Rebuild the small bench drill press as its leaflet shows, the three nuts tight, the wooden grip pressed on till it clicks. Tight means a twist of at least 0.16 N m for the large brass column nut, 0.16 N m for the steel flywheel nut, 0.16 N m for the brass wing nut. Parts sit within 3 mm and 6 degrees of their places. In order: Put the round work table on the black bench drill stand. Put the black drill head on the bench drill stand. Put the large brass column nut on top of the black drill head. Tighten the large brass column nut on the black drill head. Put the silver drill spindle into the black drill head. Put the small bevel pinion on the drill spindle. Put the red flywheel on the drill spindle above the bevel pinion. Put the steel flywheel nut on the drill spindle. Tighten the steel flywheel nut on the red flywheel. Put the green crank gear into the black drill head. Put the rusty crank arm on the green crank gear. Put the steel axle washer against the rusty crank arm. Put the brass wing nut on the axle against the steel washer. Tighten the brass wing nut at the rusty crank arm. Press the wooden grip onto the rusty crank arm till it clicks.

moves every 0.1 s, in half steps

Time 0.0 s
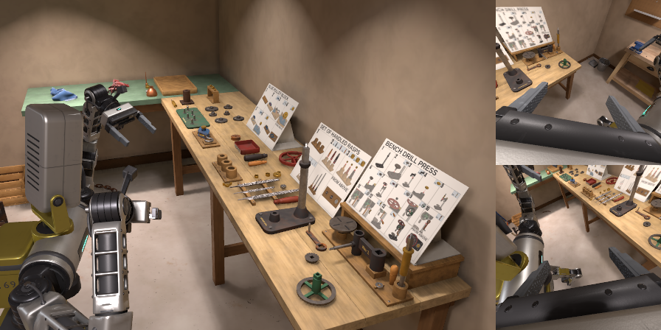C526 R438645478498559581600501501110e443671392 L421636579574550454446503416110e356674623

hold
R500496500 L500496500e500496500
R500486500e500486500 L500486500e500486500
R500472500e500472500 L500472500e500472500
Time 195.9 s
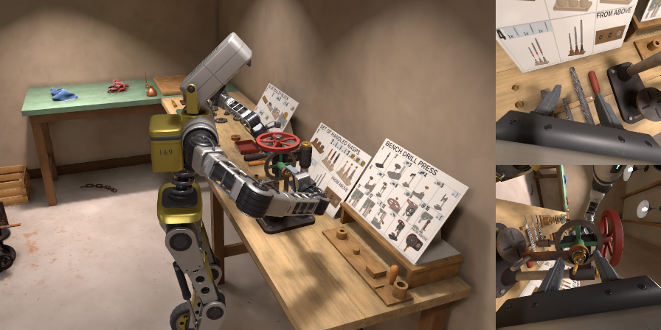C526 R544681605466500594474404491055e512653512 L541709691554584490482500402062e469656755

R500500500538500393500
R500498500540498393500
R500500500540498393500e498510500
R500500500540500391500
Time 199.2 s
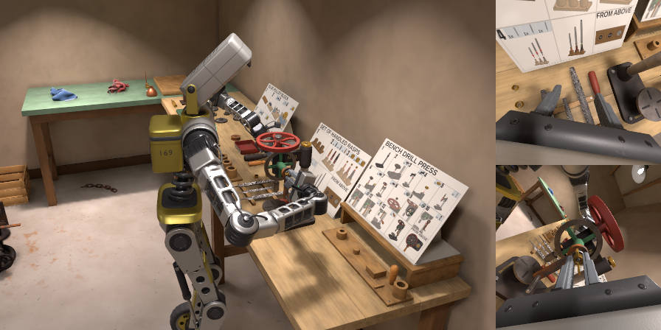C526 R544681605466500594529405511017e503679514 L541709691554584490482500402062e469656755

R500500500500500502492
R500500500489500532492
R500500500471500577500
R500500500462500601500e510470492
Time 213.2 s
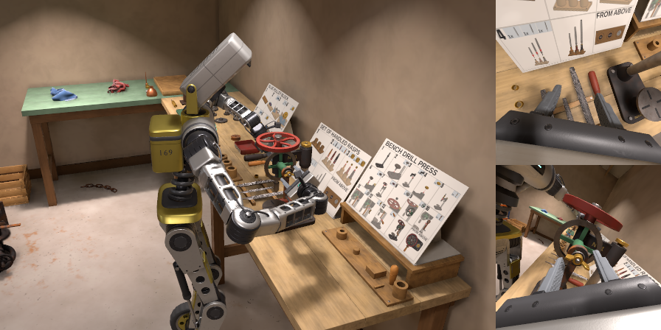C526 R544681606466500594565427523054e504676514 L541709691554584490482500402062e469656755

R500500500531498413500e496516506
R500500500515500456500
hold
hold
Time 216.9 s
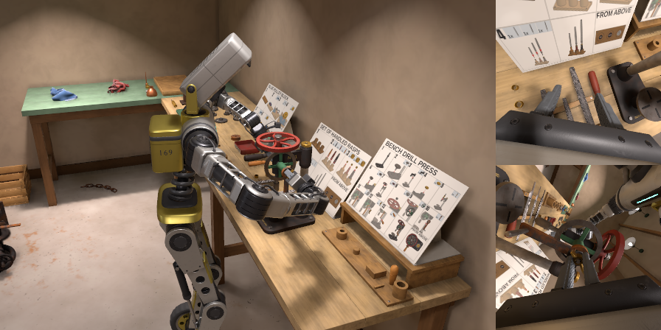C526 R544680606466499594445419479017e511654512 L541709691554584490482500402062e469656755

R500502500458500607500
R500502500462500603500
R500502500475500566500
R500502500490500524500
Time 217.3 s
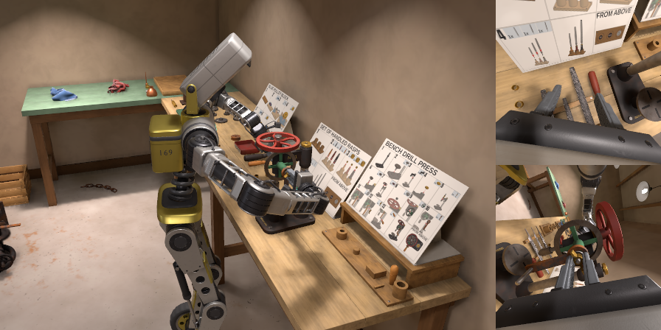C526 R544681606465500594510401503017e513652512 L541709691554584490482500402062e469656755

hold
hold
R500502500498500500538
hold
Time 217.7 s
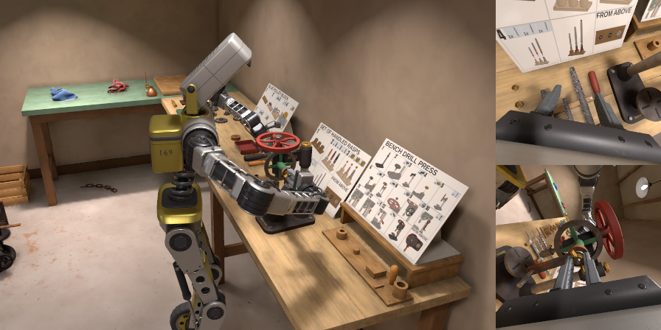C526 R544681606465500594512401505035e513652512 L541709691554584490482500402062e469656755

hold
R500498500
R500498500508500480500
R500500500523500438500
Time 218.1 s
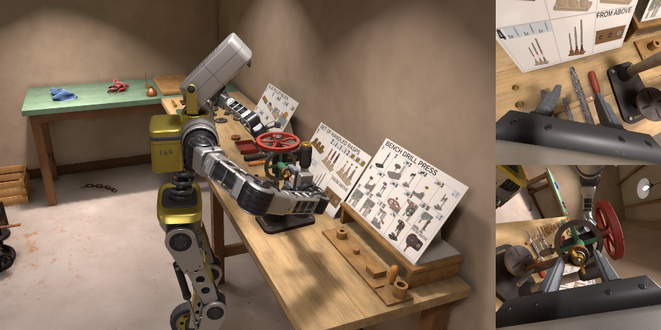C526 R544681606465501594506400503055e512652512 L541709691554584490482500402062e469656755

R500500500536500405500
R500500500540500393500e496510498
R500500500538500393500
R500498502538500393500
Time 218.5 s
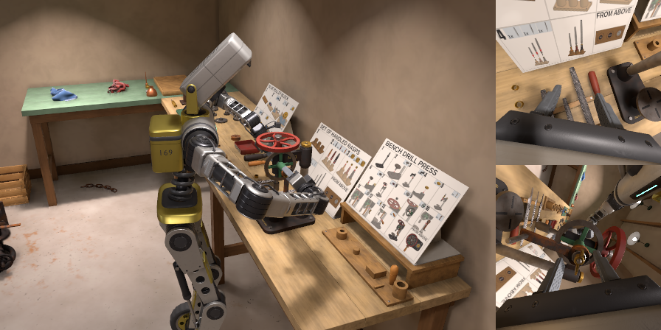C526 R544681606466500594436426477055e511655512 L541709691554584490482500402062e469656755

R500500500538498393500
R500500500540498393500
R500502500540500393500
R500500500540500393500
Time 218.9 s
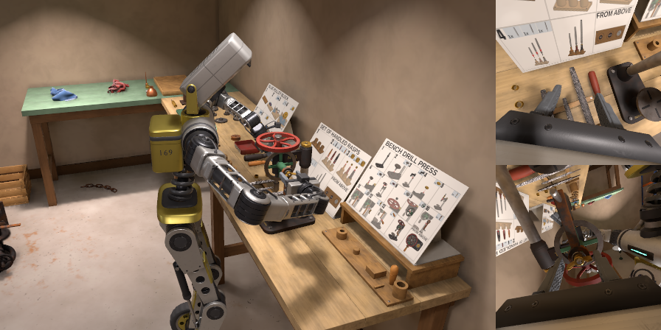C526 R544681606466500594406504466055e510659511 L541709691554584490482500402062e469656755

R500500500538500393500e498506500
R500500500538500393500
R500500500540500393500
R500500500540498393500
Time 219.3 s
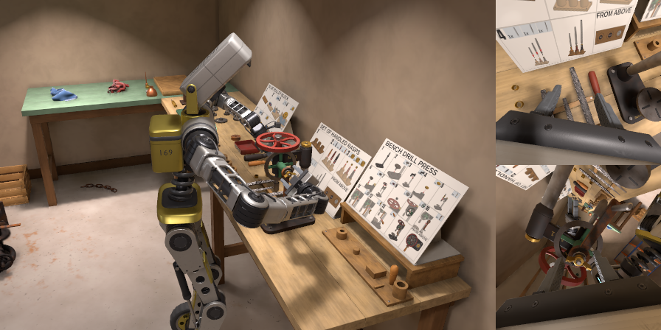C526 R544681606466500594442578479055e509661511 L541709691554584490482500402062e469656755

R500500500531500413500
R500500500515500458500
hold
hold
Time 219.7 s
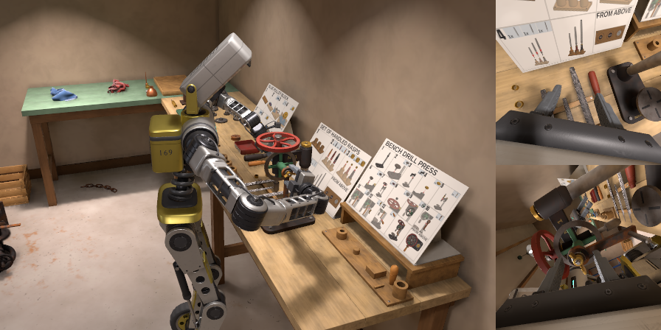C526 R544681606465500594477597491055e508663511 L541709691554584490482500402062e469656755

R500500500500500500460
R500500500500500500460
R500500500500500500460
R500500500500500500483
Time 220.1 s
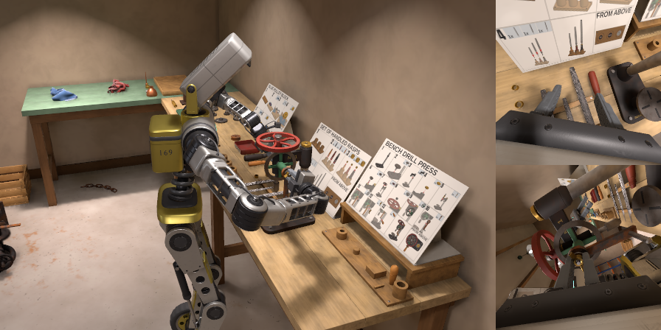C526 R544681606465500594477597491017e508663511 L541709691554584490482500402062e469656755

hold
hold
R500500500498500504500
R500500500489500534500
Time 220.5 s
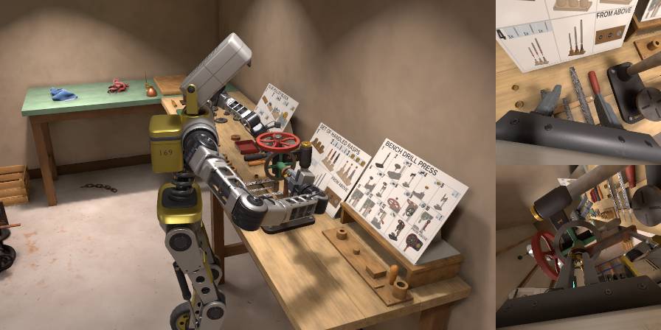C526 R544681606465500594476597491017e508663511 L541709691554584490482500402062e469656755

R500500500475500568500
R500500500469500585500
R500500500467502587500
R500500500467502587500
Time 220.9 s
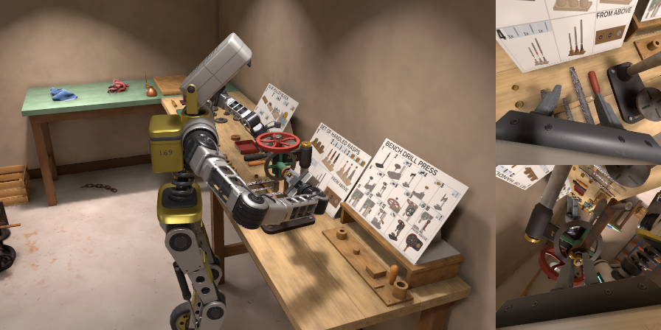C526 R544681606466500594428564473017e509661511 L541709691554584490482500402062e469656755

R500500500469500585500
R500500500479500556500e508484502
R500500500490500522500
hold
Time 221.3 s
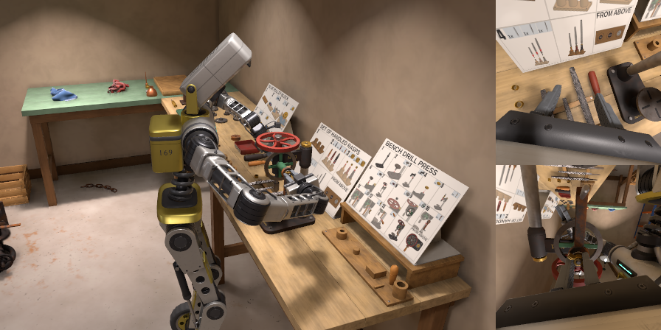C526 R544681606465500594410528467017e510658511 L541709691554584490482500402062e469656755

hold
R502500502498500506523
hold
hold
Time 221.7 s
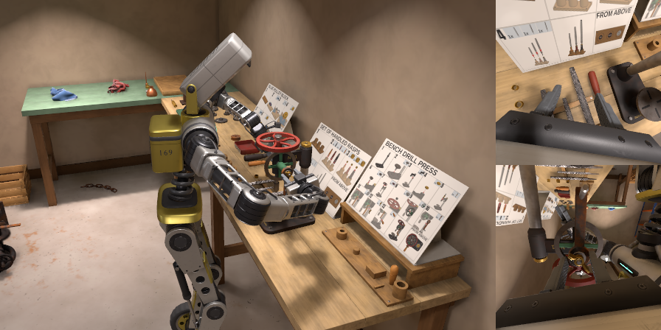C526 R544681607465500594409526466040e510659511 L541709691554584490482500402062e469656755

R500500500
R502500492500500500500
R508500476
R517504458496504492500
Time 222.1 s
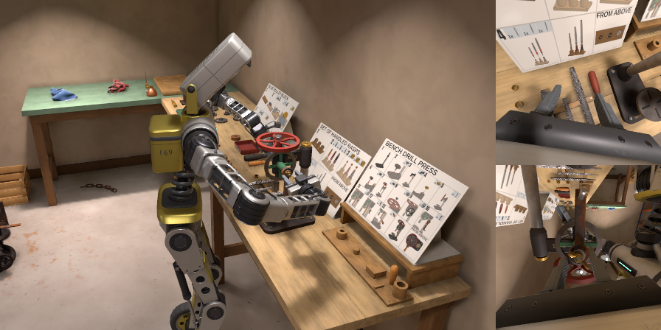C526 R545681603466501594409526467040e509658511 L541709691554584490482500402062e469656755

R527508446486512476500
R539516441475520456503
R551524443465522441500
R561532445457520433500
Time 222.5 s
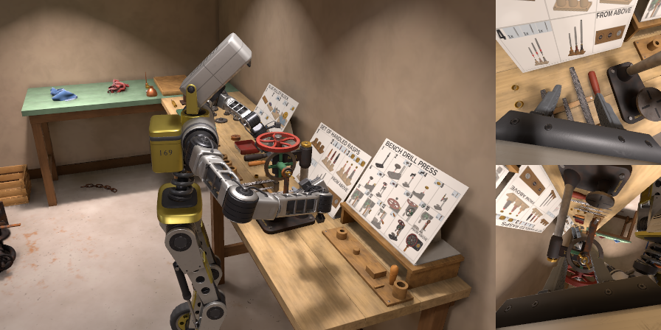C526 R555685590485530594419551471043e502653506 L541709691554584490482500402062e469656755

R567536443453518431500
R573538441449514433500
R577540439443508437500
R583542435439504439500
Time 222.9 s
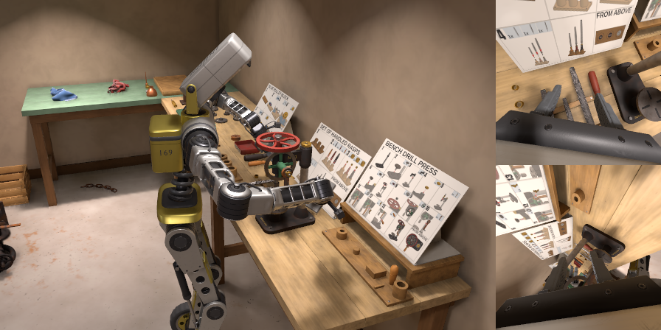C526 R571694577517565574447569451043e498650504 L541709691554584490482500402062e469656755

R591544430435500443500
R595546426433498451500
R597548424435498459500
R597550426439498465500
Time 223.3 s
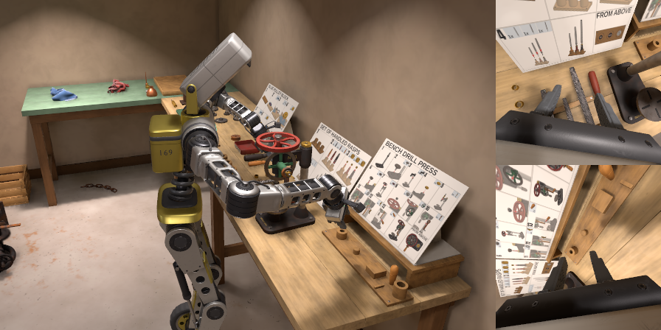C526 R592704561542582538471552420043e504650507 L541709691554584490482500402062e469656755

R597550428444496473500e553504531
R595550430450496479500e557506537
R593550432456498483500e561510543
R587554436460498487500e557518547
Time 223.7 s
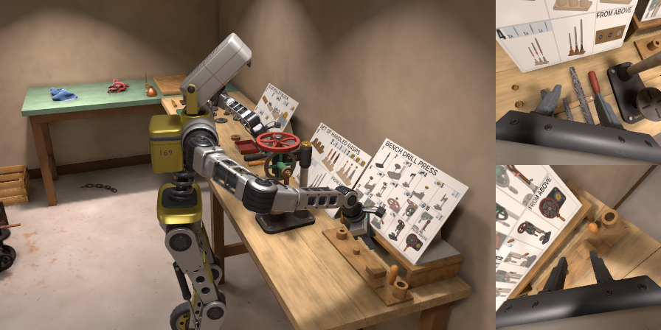C526 R613714546555583510480524405043e515651514 L541709691554584490482500402062e469656755

R577552447464498491500
R559550459468498493500
R542542473470500495500
R524530486478500496500
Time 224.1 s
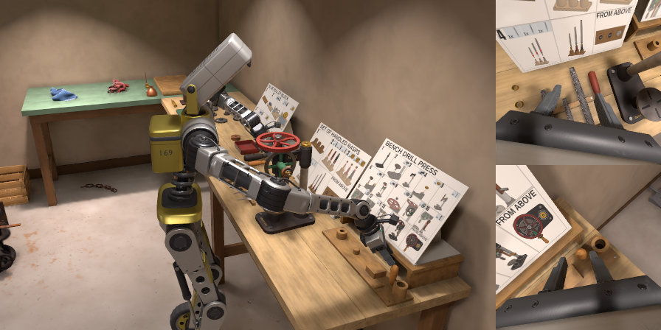C526 R625723538559580492483503402043e525656524 L541709691554584490482500402062e469656755

R508516494488500498500
R500506496
hold
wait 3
R500502502
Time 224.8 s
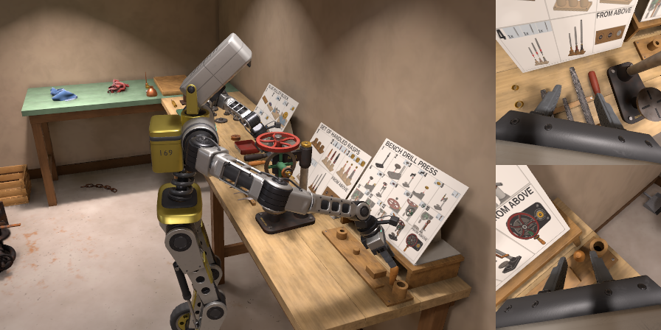C526 R625724537559580489482499402043e527657526 L541709691554584490482500402062e469656755

R500504502
hold
hold
hold
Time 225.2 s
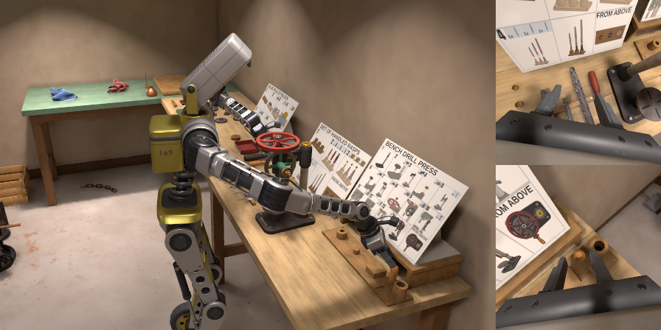C526 R625725538559580489482499402043e527657526 L541709691554584490482500402062e469656755

R504510498502500500500
R508522496
R512532496
R514536498
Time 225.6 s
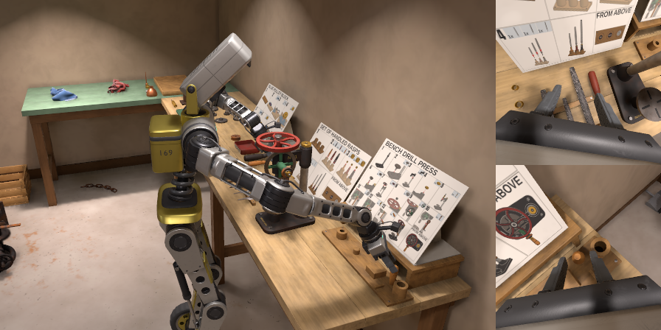C526 R627730537559580490483500402043e528660529 L541709691554584490482500402062e469656755

R514532498
R510526498
R506514498
R502506500500500498460
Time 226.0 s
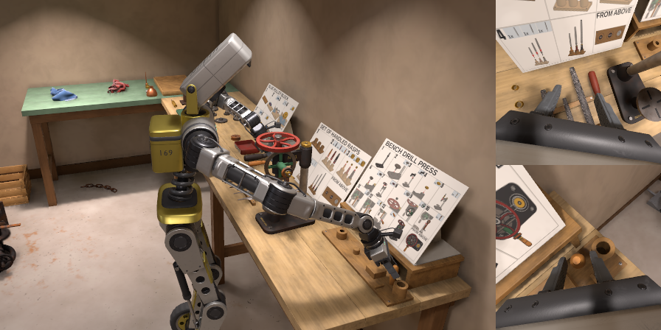C526 R629735537559580490482500402037e530663533 L541709691554584490482500402062e469656755

R502500500500500498460
R500500500500500500474
hold
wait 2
R500482500
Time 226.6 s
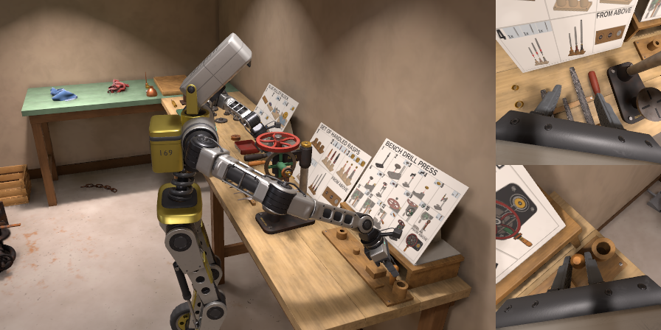C526 R629735537560580490483500402024e530663533 L541709691554584490482500402062e469656755

R498464500502500500500
R496446504512494494500
R488440510524488488500
R470450517538480481500
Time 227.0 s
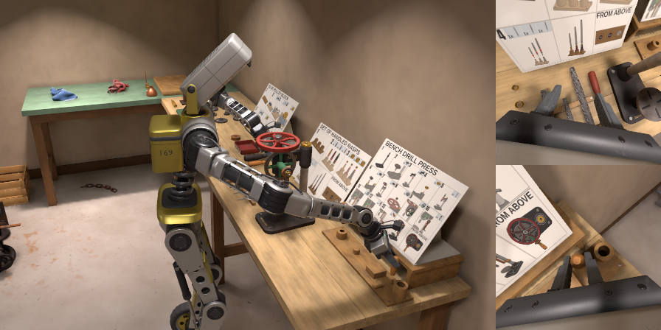C526 R628724538563577499487510401024e526659525 L541709691554584490482500402062e469656755

R454464527550474477500
R444472527552474475500e417534437
R442476527548476477500e423552455
R442480527544476481500
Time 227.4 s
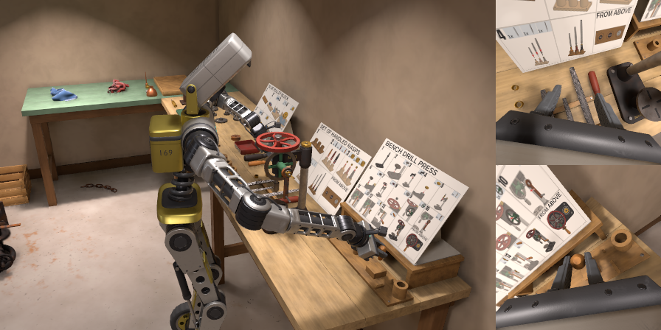C526 R617718544572559537509545411024e509665512 L541709691554584490482500402062e469656755

R440482529544474481500
R431482535548472481500
R423484539550470481500
R415482547554468479500
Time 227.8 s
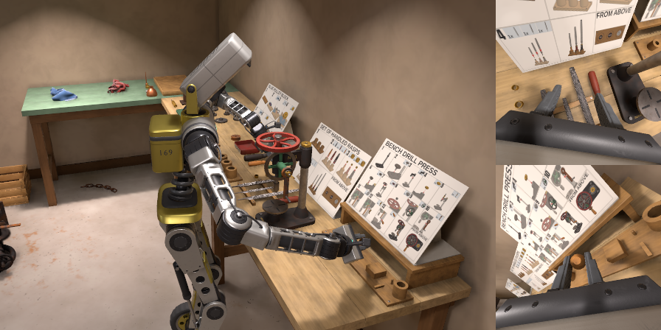C526 R602714551567532567533569435024e496674509 L541709691554584490482500402062e469656755

R401484556558464479500
R391484560558462481500
R391486564554462481500
R393488568548464483500
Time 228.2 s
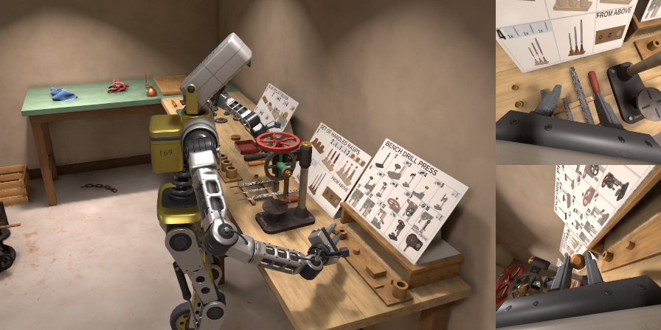C526 R580710564548491587556580478024e487686512 L541709691554584490482500402062e469656755

R395492570542466487500
R401494570538470489500
R415494565532474489500
R433494557526476490500
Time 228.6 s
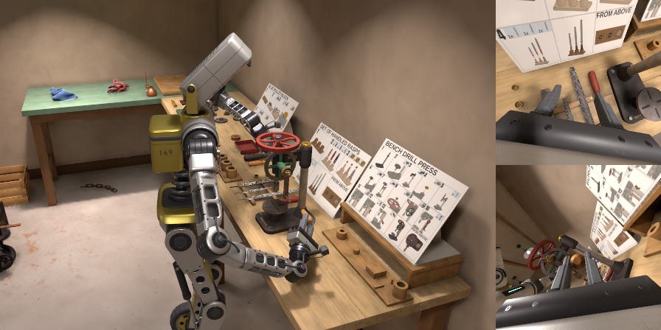C526 R559708578526462589564576514024e482695518 L541709691554584490482500402062e469656755

R453494545522478492500
R473496530516484496500
R488498514
hold
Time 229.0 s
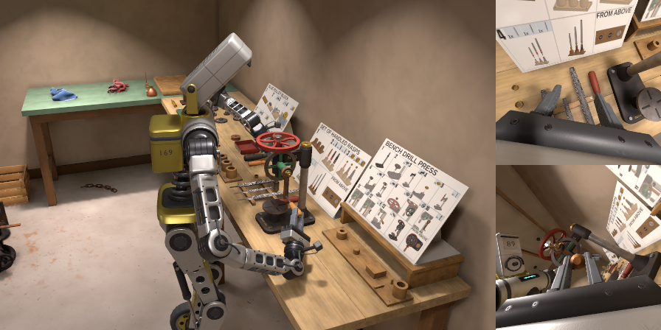C526 R552707585514451586564570530024e483700522 L541709691554584490482500402062e469656755

hold
hold
R500498506
R498496512500502498500
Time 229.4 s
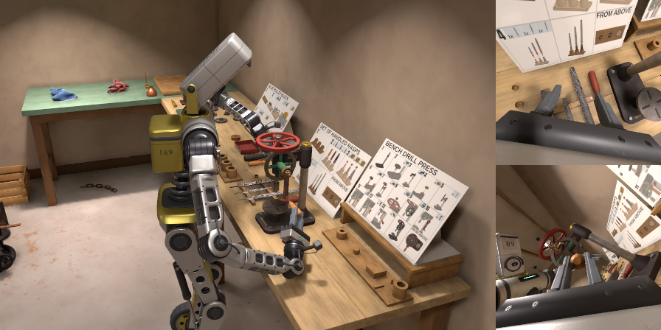C526 R552706586514451586565570529024e482700522 L541709691554584490482500402062e469656755

R494498514
R494500514
R494502514
R494504514
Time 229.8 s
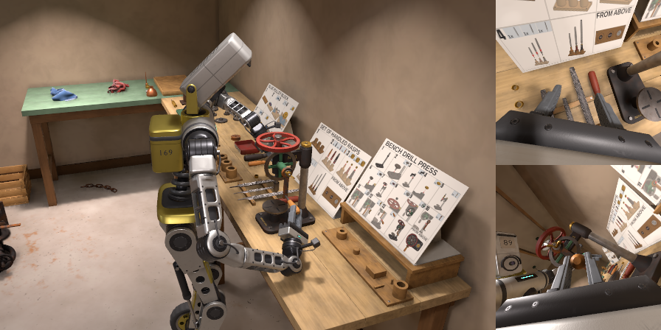C526 R551706589515451586565570529024e481700523 L541709691554584490482500402062e469656755

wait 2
R500500500
hold
R500500502
R496498514
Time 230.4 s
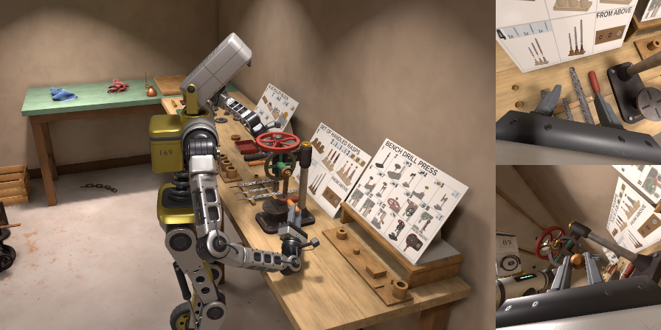C526 R551706590515451586565570529024e481701523 L541709691554584490482500402062e469656755

R490498526
R489498530
R489498530
R490498524
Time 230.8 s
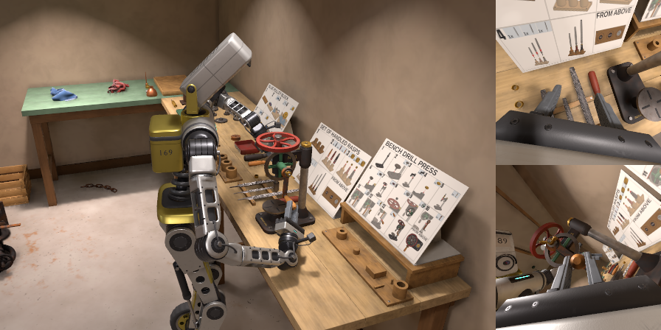C526 R548706597515451586565570529024e480702524 L541709691554584490482500402062e469656755

R492498518
R494498514
R494498514
hold
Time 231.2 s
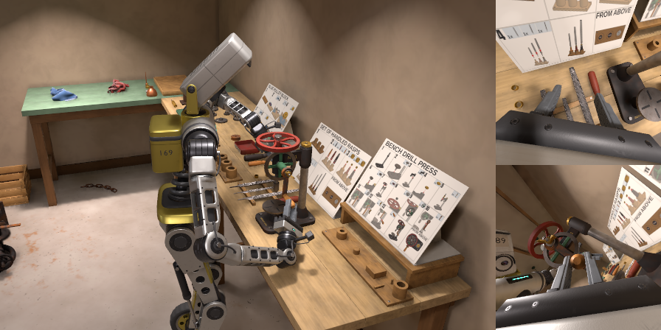C526 R547706598515450586565570529024e479703525 L541709691554584490482500402062e469656755

R496498512
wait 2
R502498502496498498500
R506496494494498494500
R508494486488500492500
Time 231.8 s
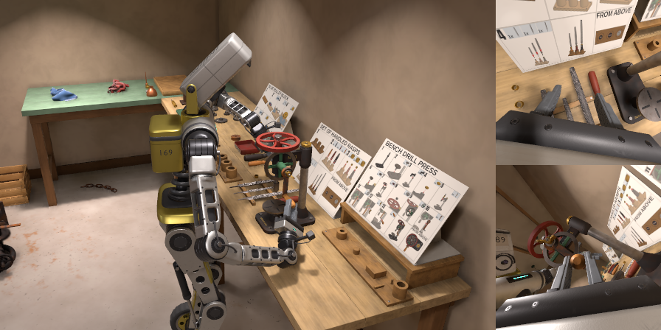C526 R548706598513452587566569528024e480702525 L541709692554584490482500402062e469656755

R508492482482500492500
R508488480478500492500
R508488480478500490500
R504492488486500494500
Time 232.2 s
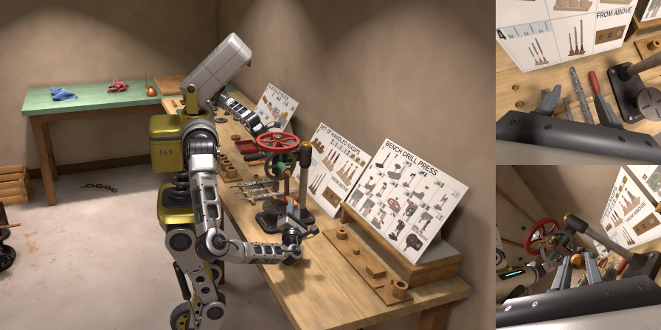C526 R549703594511465593570569518024e481696518 L541709692554584490482500402062e469656755

R502498494
hold
hold
R500502500504502502500
R498506504510502506500
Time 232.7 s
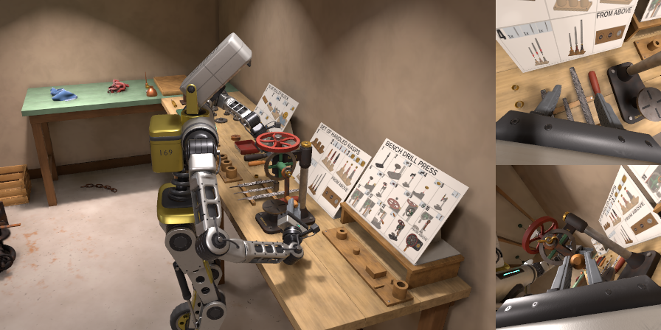C526 R549703594511466593570569517024e481695518 L541709691554584490482500402062e469656755

R496508508514502508500
R496508512516500510500
R498506508512500506500
hold
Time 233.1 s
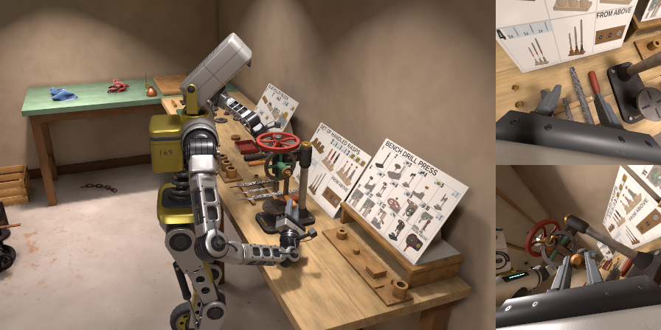C526 R548705596513458590567570523024e480699521 L541709691554584490482500402062e469656755

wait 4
R502498500
hold
hold
hold
R500498500502500502526
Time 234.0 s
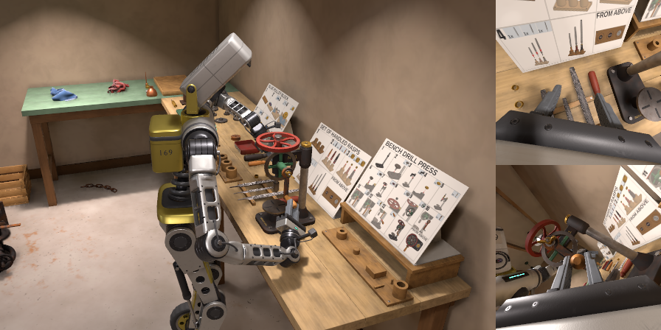C526 R549705596513458590567570523024e480699522 L541709691554584490482500402062e469656755

hold
R500500500
hold
R500504492
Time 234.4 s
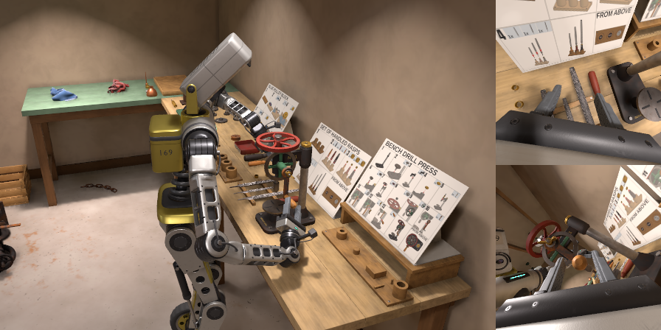C526 R549705596513457589567571524050e480700522 L541709691554584490482500402062e469656755

R500506480
R501512462
R503516446
R505520432
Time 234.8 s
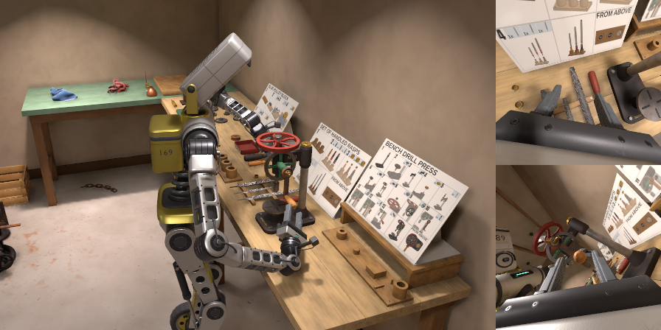C526 R549707586513457589567571524050e480698520 L541709691554584490482500402062e469656755

R505524422
R505522422
R505520428
R503516440500500500500
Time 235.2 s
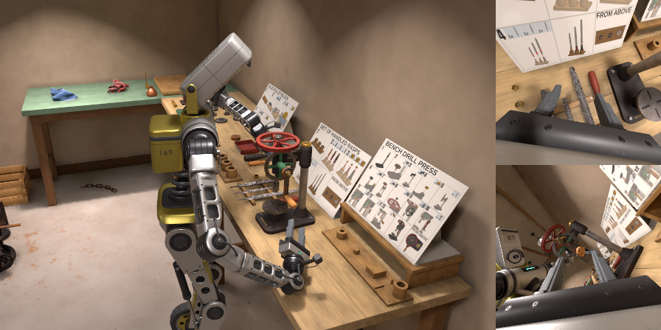C526 R550712570513457590567571524050e482697519 L541709691554584490482500402062e469656755

R501514456
R502508474
hold
hold
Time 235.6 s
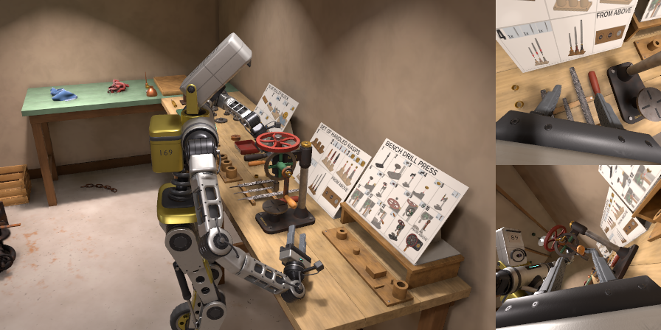C526 R550714565513457590567571524050e483697519 L541709691554584490482500402062e469656755

R500500500
hold
hold
hold
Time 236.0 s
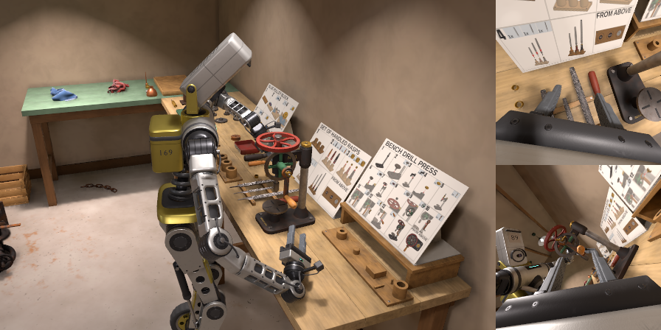C526 R550714565513457590567571524050e483697519 L541709691554584490482500402062e469656755

hold
hold
hold
hold
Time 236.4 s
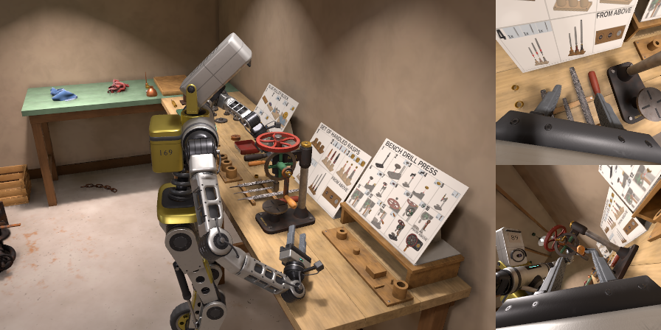C526 R550714565513457590567571524050e483697519 L541709691554584490482500402062e469656755

done
